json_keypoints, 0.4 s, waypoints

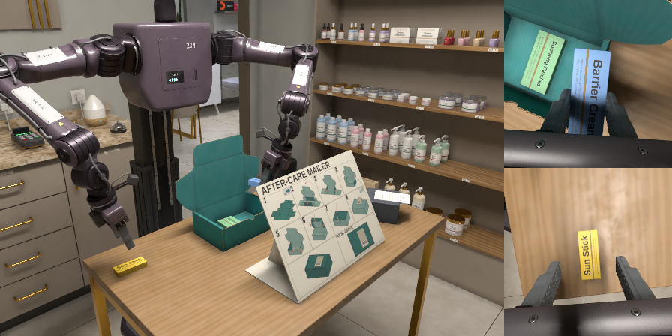R 342 -360 902, 1 29 -96, 100 -6 -1, 64. L 394 129 934, -27 -23 -93, -25 95 -17, 38. Base. Camera 1246 -743 1454, -68 64 -36, 69 73 0
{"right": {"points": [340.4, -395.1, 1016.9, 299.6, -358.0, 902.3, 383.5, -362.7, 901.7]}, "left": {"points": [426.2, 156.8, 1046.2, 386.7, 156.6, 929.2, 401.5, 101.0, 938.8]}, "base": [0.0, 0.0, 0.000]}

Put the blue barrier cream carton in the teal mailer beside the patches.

{"right": {"points": [340.5, -395.4, 1017.0, 299.7, -358.4, 902.4, 383.6, -363.1, 901.9]}, "left": {"points": [419.3, 83.1, 990.4, 383.3, 92.2, 873.8, 385.2, 44.1, 879.5]}, "base": [0.0, -0.1, 0.000]}
